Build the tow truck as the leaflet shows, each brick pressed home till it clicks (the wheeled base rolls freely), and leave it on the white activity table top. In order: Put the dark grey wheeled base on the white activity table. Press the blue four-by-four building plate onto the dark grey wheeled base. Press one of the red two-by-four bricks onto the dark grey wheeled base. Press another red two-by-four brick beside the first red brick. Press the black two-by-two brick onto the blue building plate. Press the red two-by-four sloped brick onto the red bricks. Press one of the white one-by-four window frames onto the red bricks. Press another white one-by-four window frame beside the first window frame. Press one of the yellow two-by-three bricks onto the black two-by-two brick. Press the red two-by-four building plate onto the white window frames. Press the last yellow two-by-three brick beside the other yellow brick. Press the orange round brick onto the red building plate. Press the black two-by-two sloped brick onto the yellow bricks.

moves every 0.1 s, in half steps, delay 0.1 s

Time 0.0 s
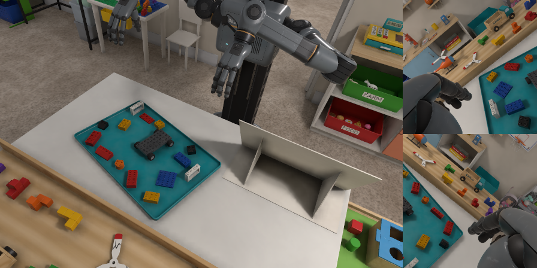C546 R444633494500600501452501412096t517487622i529606624m506607625r482607621e463601605 L533636435500600499548501588096t517513622i529394623m506393625r482393621e629624448

hold
R500494500e500494500 L500494500
R500480500e500480500 L500480500e500480500
R500464500e500466500 L500464500e500466500
R502456501e498462499 L502456501e500458500
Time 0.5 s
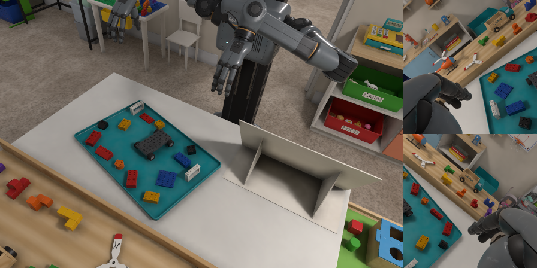C546 R444630494500600501452501412096t517487622i529606624m506607625r482607621e463599605 L533633435500600499548501588096t517513622i529394623m506393625r482393621e629622448

R502456501e496464499 L501454503e500458500
R500462500e500460500 L500462500e500460500
R498476499e504464501 L498476499e502472501
R500492500e504482501 L500492500
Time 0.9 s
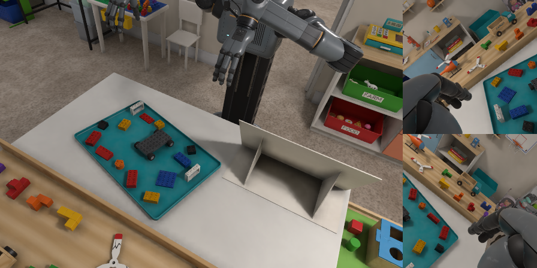C546 R444621494500600501452501412096t517487622i529606624m506607625r482607621e463591605 L533623435500600499548501588096t517513622i529394623m506393625r482393621e629613448

Re500498500
hold
hold
hold
L503500499
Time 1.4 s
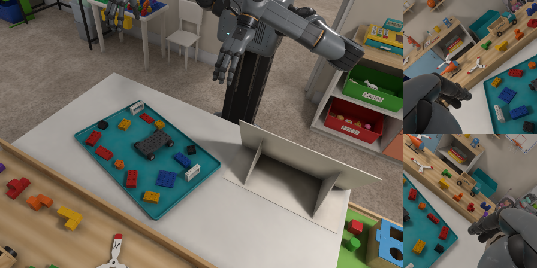C546 R444621494500600501452501412096t517487622i529606623m506607625r482607621e463588605 L533623435500600499548501588096t517513622i529394623m506393625r482393621e629612448

L509500492501500498500
L519502479504502495500
L535504463507504490500
L551506449510506486500e524508505
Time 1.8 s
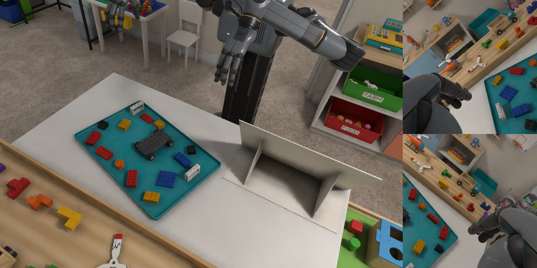C546 R444621494500600501452501412096t517487622i529606623m506607625r482607621e463588605 L535623433502600500548499588096t517513622i529394623m506393625r482393621e630612448

L568508437513508485500e531512508
L584510430517510484500e543514511
L602508427519514485500e546510514
Re500502500 L617506427521520488500
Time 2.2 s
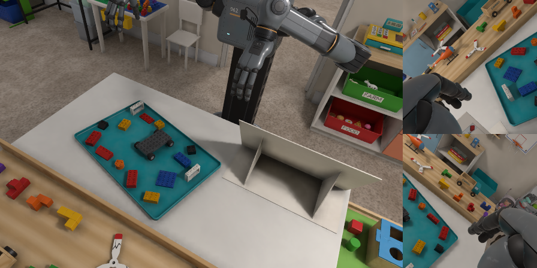C546 R444621494500600501452501412096t517487622i529606623m506607625r482607621e464588605 L549625420513599510553484584096t517513622i529394623m506393625r482393621e637614450

L630506431523524493500
L639502436522526496500
L645498444518528501500
L648494456514532509500
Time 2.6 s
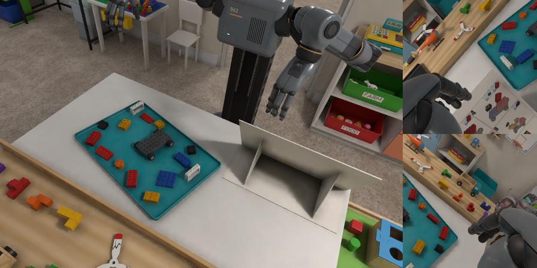C546 R444620494500600501452501412096t517487622i529606623m506607625r482607621e464588605 L578626405522595524565468569096t517513622i529394623m506393625r482393621e650614455

L647488466509534513500
L644482475503534518500
L634476485498534520500
L622472492492532519500
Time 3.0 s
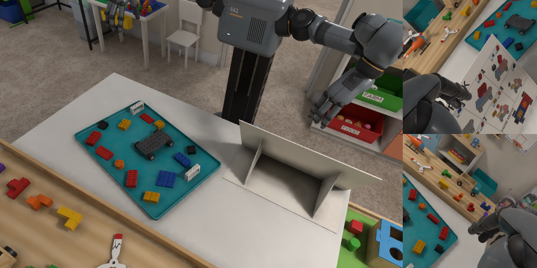C546 R444620494500600501452501412096t517487622i529606623m506607625r482607621e464588605 L610624398519595525583471548096t517513622i529394623m506393625r482393621e661612463

L607468498488530519500
L594468502484526518500
L580470504483522516500
L563472505483520514500e516480524
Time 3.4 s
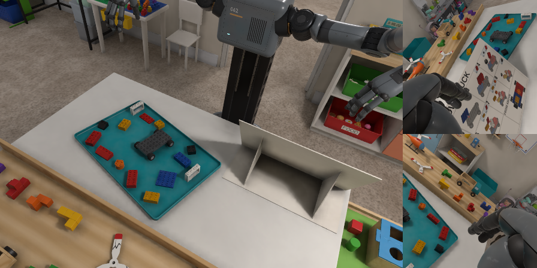C546 R444620494500600501452501412096t517487622i529606623m506607625r482607621e464588605 L634618396508599513595488529096t517513622i529394623m506393625r482393621e668609470

L547474504484516510500e511480518
L532480504487510507500
L520490502493506502500
L508496500
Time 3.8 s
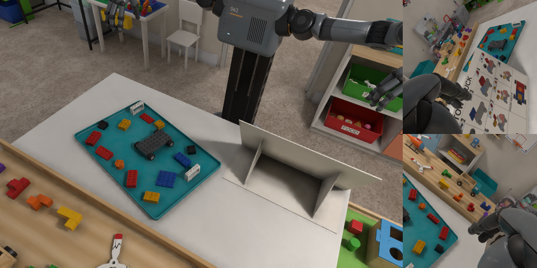C546 R444620494500600501452501412096t517487622i529606623m506607625r482607621e464588605 L645612397500600501598500518096t517513622i529394623m506393625r482393621e671605475

L500498500500500500500
hold
hold
hold
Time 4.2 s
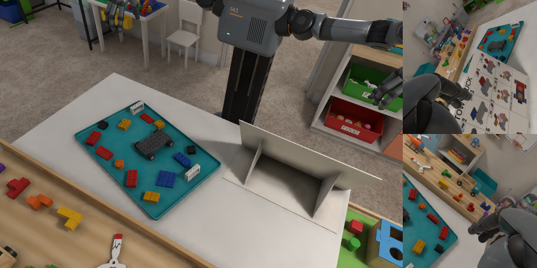C546 R444620494500600501452501412096t517487622i529606623m506607625r482607621e464588605 L646612397500600500599500517096t517513622i529394623m506393625r482393621e671605475

R500502500
R501508496501496498500
R501518490501490496500e481526492
R503528482499484496500e473538485
R508538475500480494500e469548480
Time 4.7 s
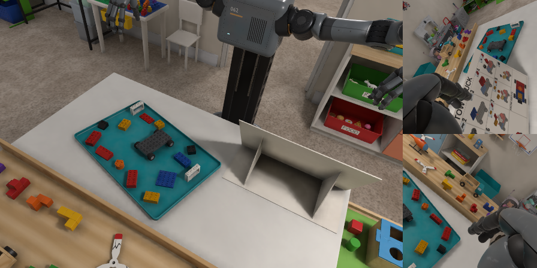C546 R445622493502600501455502411096t517487622i529606623m506607625r482607621e462591604 L646612397500600500599500517096t517513622i529394623m506393625r482393621e671605475

R517546465500474494500e463556470
R528556456500466494500
R541564450500462494500
R558568440498458493500e467570437
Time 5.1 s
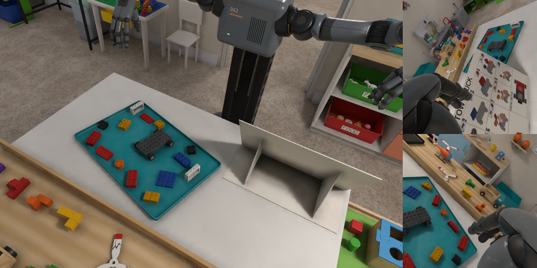C546 R449633486506600502474504403096t517487622i529606623m506607625r482607621e454603597 L646612397500600500599500517096t517513622i529394623m506393625r482393621e671605475

R573568434497452495500e473570431
R588566431496448499500e480570416
R605562432496448501500e489564415
R616556437496448501500e498556411
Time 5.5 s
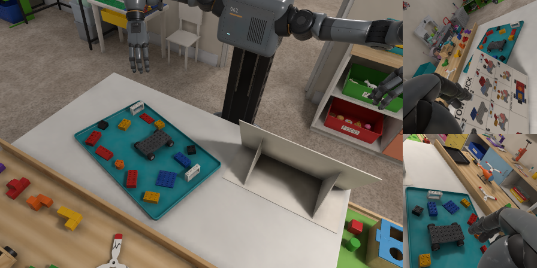C546 R465648472509600504510503401096t517487622i529606623m506607625r482607621e448619581 L646612397500600500599500517096t517513622i529394623m506393625r482393621e671605475

R620550445495448503500e505548408
R619542453494450505500 Le497504495
R614534464494454505500
R603526473492460504500
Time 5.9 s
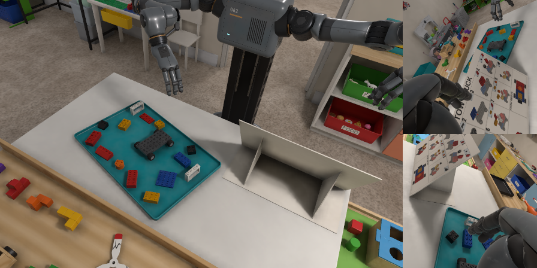C546 R491659459505600504548501413096t517487622i529606623m506607625r482607621e448630561 L646612397500600500599500517096t517513622i529394623m506393625r482393621e671605475

R585522482492466504500
R564516488495474503500
R540508493497484503500
R520504498
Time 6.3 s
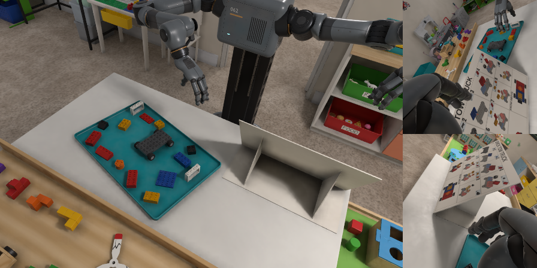C546 R510664455501600501570500428096t517487622i529606623m506607625r482607621e452635548 L646612397500600500599500517096t517513622i529394623m506393625r482393621e671605475

hold
hold
hold
hold
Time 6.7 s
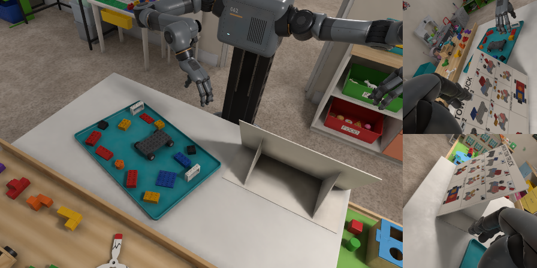C546 R512664454500600500572500430096t517487622i529606623m506607625r482607621e453635547 L646612397500600500599500517096t517513622i529394623m506393625r482393621e671605475

hold
Rm500493500r500499500
Rm500467495r502480501
Rm500444474r504448488
Ri500499500m500448458r505437459 L500500500
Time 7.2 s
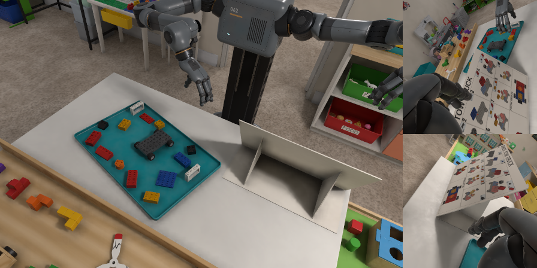C546 R512664454500600500572500430092t517487622i529606623m506586623r483595622e453635547 L646612397500600500599500517096t517513622i529394623m506393625r482393621e671605475

Rm500470460r503456448
Rm500490477r501483459
hold
Rm500499494r500500494
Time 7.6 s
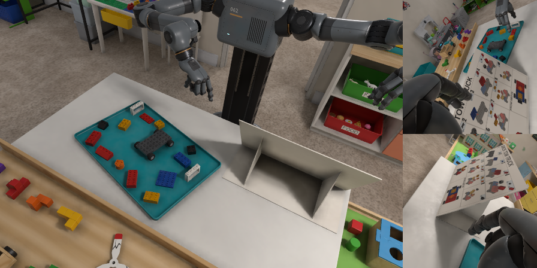C546 R512664454500600500572500430071t517487622i529605624m506544580r487540571e453635547 L646612397500600500599500517096t517513622i529394623m506393625r482393621e671605475

B501500500
B508500497
B520500491
B534500485
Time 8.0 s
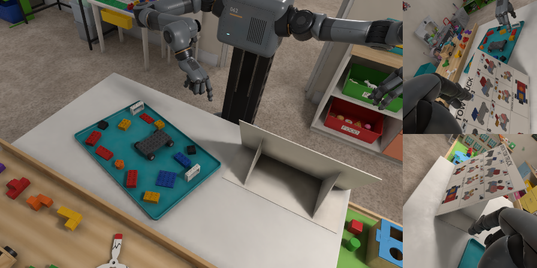C546 R511664453500600500571500430071t517487622i529605624m506544575r487540567e452635546 L644611395500600499599500517096t517513622i529394623m506393625r482393621e670605473

B546499480
B555499476
R494502498 L495502496 B559499475
R497500501 B559499476
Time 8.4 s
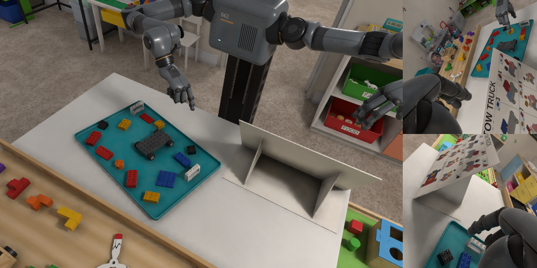C546 R493664439500600500567500426071t517487622i529605624m506544575r487540567e442635537 L622612372500600500599500510096t517513622i529394623m506393625r482393621e655605452

B555499477
B547499481
B536499486
B523500492
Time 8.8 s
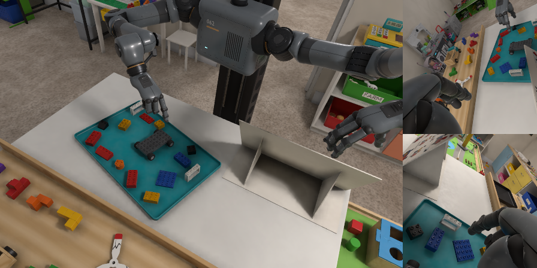C546 R473665425500600500562500421071t517487622i529605624m506544575r487540567e428635526 L597612350500600500600500504096t517513622i529394623m506393625r482393621e635605426

hold
hold
hold
hold
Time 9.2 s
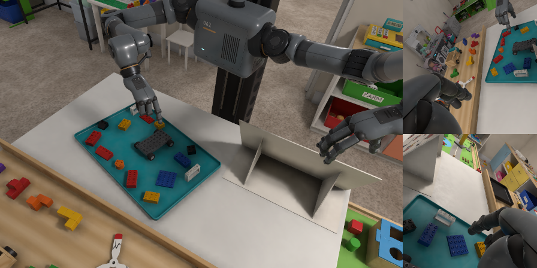C546 R470664423500600500561500421071t517487622i529605624m506544575r487540567e425635523 L594612347500600500600500503096t517513622i529394623m506393625r482393621e630605420

L497502497
hold
hold
hold
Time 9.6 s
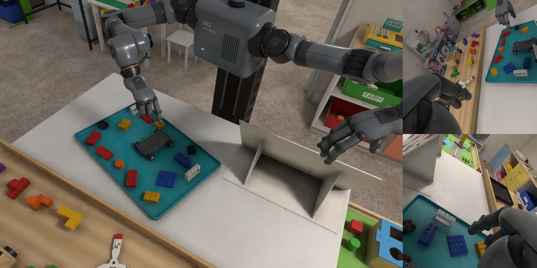C546 R470664423500600500561500421071t517487622i529605624m506544575r487540567e425635523 L594612347500600500600500503096t517513622i529394623m506393625r482393621e631605421

hold
hold
R500518500t500503501i499492501
R503538503t500508502i499490502
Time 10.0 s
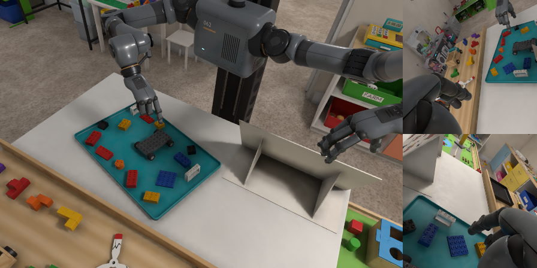C546 R470665423500600500561500421071t517487622i529605624m506544575r487540567e425635523 L594612347500600500600500503096t517513622i529394623m506393625r482393621e631605421

R505562506t500512502i499491501
R506580508498498499500t500504501i500496501
R506586506t500509502i499487501m500500498r500500498
R506582506499500497500t500502500i500498500m500501500r500500499
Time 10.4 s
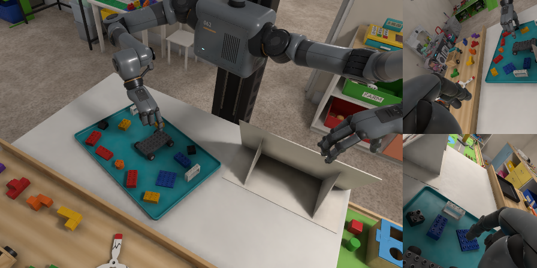C546 R471679424500600500562500421057t517496624i528594625m506544575r487540567e426641526 L594612347500600500600500503096t517513622i529394623m506393625r482393621e631605421

R505562506t500507501i500495500m500500499
R503540505t500516501i499487500m500500498r500500498
R501520503t500499499i501503500m500500501r500500501
Rt500501500i500498500m500500501r500500501
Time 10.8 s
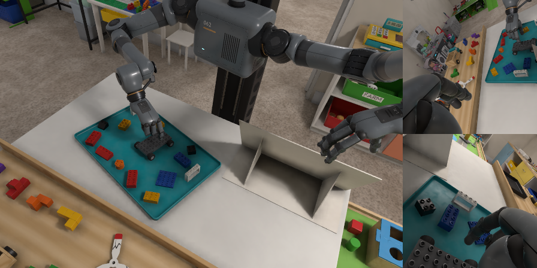C546 R472691425501600499562499421039t517507626i527582626m506544573r487540565e427647528 L594612347500600500600500503096t517513622i529394623m506393625r482393621e630605421

Rt500491498i501511499m500500502
hold
R500502500
R499518502500496500500
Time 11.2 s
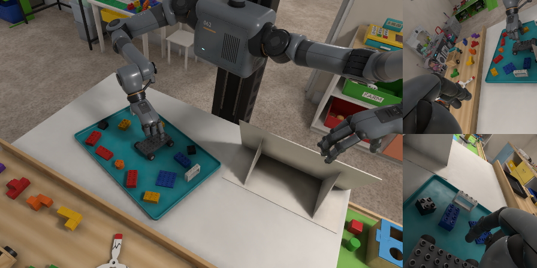C546 R472692425501600499562499421051t517501624i528592625m506544575r487540567e427648528 L594612347500600500600500503096t517513622i529394623m506393625r482393621e631605421

R499536502
R499544502500496500500
R499544502
R500534500
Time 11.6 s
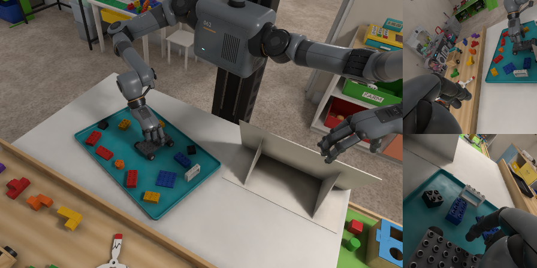C546 R472699425501600499564499423052t517500624i528593625m506544575r487540567e428650528 L594612347500600500600500503096t517513622i529394623m506393625r482393621e631605421

R500522500
R499512502
hold
hold
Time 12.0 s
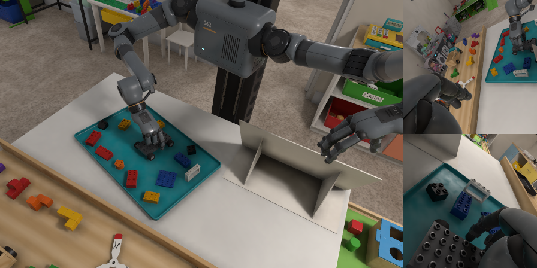C546 R472704426501600499564499423052t517500624i528593625m506544575r487540567e429652529 L594612347500600500600500503096t517513622i529394623m506393625r482393621e631605421

Rt500503500i500498500
Rt500508500i499493500
Rt500512500i499489500
Rt500510500i499489500
Rt500505500i500496500m500500499r500500499
Rt501513499i499488499m500500497r500500497
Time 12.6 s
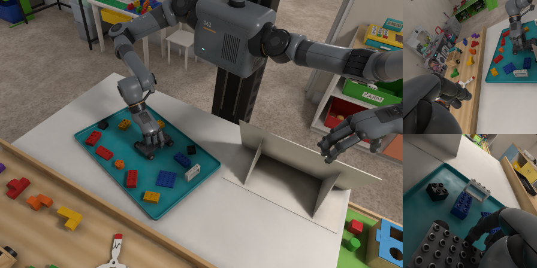C546 R472704426501600499564499423039t517508624i527585625m506544575r487540567e429652529 L594612347500600500600500503096t517513622i529394623m506393625r482393621e631605421

Rt501524498i498478497
Rt502525497i498476496m500500497r500500497
Rt503529496i498472495m500500497r500500497
Rm500500497r500500497
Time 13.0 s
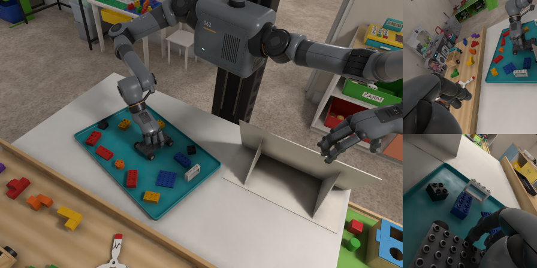C546 R472704426501600499564499423037t515511624i527584625m506544572r487540564e429652529 L594612347500600500600500503096t517513622i529394623m506393625r482393621e631605421

R502498501t505528495m500500497r500500497
R502490501m500500497r500500497
R500478500
R500462500m500500497r500501498
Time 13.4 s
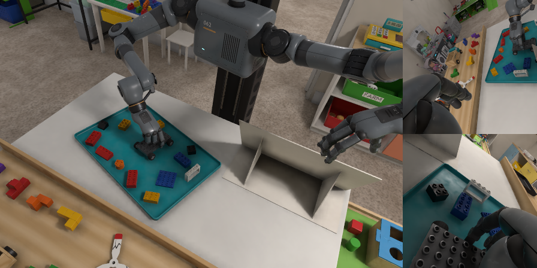C546 R472703426501600499564499423036t515511624i527583625m506544568r487540560e429652529 L594612347500600500600500503096t517513622i529394623m506393625r482393621e631605421

R500450500
R500452500
R500462500t506526496i498474495m500501498r500501499
R500480500t506525497i498475496
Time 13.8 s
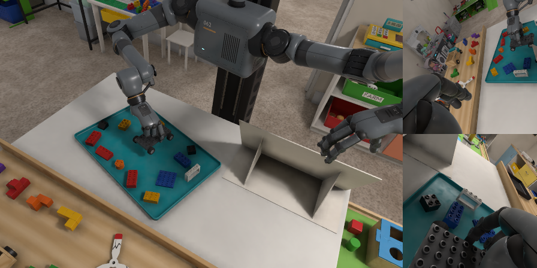C546 R472694425501600499564499423036t515511623i527583625m506544565r487541558e428648528 L594612347500600500600500503096t517513622i529394623m506393625r482393621e631605421

R500492500t506524497i498476496r500501499
Rr500501499
Rt504524497
R497500503
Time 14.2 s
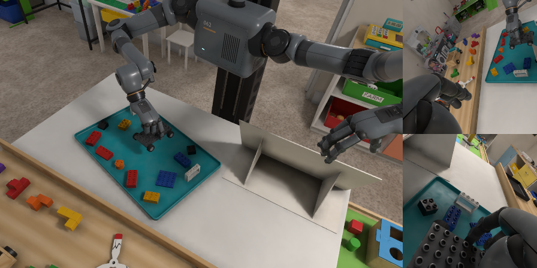C546 R472691425501600499564499423038t517510624i527583625m506545564r486542557e427647528 L594612347500600500600500503096t517513622i529394623m506393625r482393621e631605421

R486498512t503526496i498474495e493488515
R469494526
R450490541t504528496i498473495
R433490555500502500500
